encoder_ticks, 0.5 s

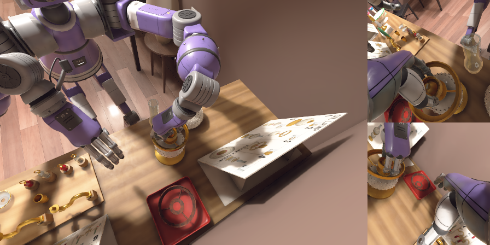R joints 134 50 -78 123 -106 84 -120, 500 -107 232, 0 0 -100, 97 24 0, 96, tips 15 -33 109, 22 127 109, 4 127 111, -12 128 107. L joints 131 27 -90 68 121 -88 -76, 567 83 165, 9 15 -99, 45 88 17, 42, tips 15 -18 125, 24 -75 126, 5 -75 125, -10 -43 55. Torso joints 309. Camera 778 -81 672, -36 38 -85, 65 76 7
3569,2611,1158,3447,839,3003,685,96,15,-33,109,22,127,109,4,127,111,-12,128,107,3535,2350,1025,2818,3419,1049,1188,42,15,-18,125,24,-75,126,5,-75,125,-10,-43,55,309

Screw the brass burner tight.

3568,2611,1158,3448,838,3002,686,96,15,-34,109,21,127,109,4,127,111,-13,128,107,3530,2204,1024,2645,3361,776,612,28,16,-38,120,23,-63,123,6,-64,122,-10,-42,55,310
